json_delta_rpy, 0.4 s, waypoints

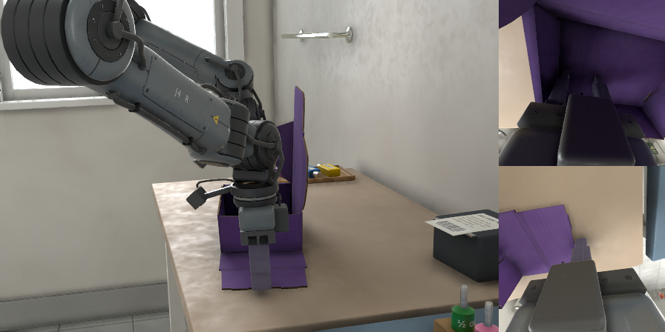R 177 -218 820, 2 -4 -100, -65 -76 2, 0. L 384 39 819, 6 -5 -100, -65 -76 0, 46. Base. Camera -390 -854 1182, 64 74 -21, 75 -66 -3

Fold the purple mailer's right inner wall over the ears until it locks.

{"right": {"position": {"x": 4.6, "y": 6.0, "z": -10.2}}, "left": {"position": {"x": -0.9, "y": -1.1, "z": -14.3}}}
